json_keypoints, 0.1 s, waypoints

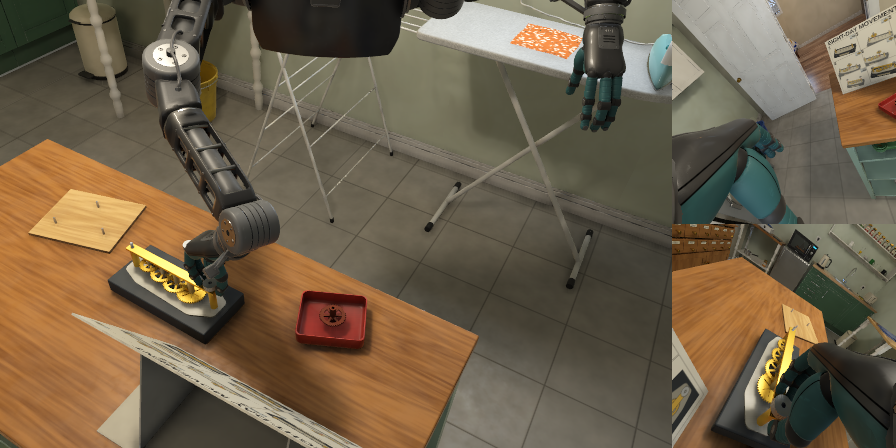R 603 -180 105, 0 0 -100, -61 -80 0, 31, tips 15 23 124, 24 70 125, 6 70 125, -10 40 66. L 381 467 377, 0 0 -100, -100 0 0, 96, tips 15 12 123, 21 -106 124, 4 -106 125, -13 -107 122. Base. Camera 1291 45 906, -73 0 -68, -3 100 3
{"right": {"points": [602.6, -180.8, 225.4, 618.6, -160.0, 105.5, 587.4, -200.9, 105.3], "thumb": [15.3, 23.4, 124.2], "index": [23.5, 69.8, 125.2], "middle": [6.0, 69.8, 125.5], "ring": [-9.9, 40.0, 65.6]}, "left": {"points": [381.3, 467.2, 497.5, 323.4, 467.2, 377.5, 439.4, 467.2, 377.5], "thumb": [15.0, 12.0, 123.1], "index": [21.1, -105.6, 124.2], "middle": [4.0, -106.2, 125.3], "ring": [-12.6, -106.9, 121.5]}, "base": [0.0, 0.0, 0.000]}

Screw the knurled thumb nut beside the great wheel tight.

{"right": {"points": [602.8, -181.5, 225.1, 601.3, -155.3, 105.1, 604.8, -207.1, 105.0], "thumb": [14.9, 23.8, 124.2], "index": [23.6, 69.7, 125.2], "middle": [5.5, 70.1, 125.5], "ring": [-10.2, 40.3, 65.3]}, "left": {"points": [381.4, 467.1, 496.7, 323.4, 467.2, 376.7, 439.4, 467.2, 376.7]}, "base": [-0.3, -0.6, 0.000]}
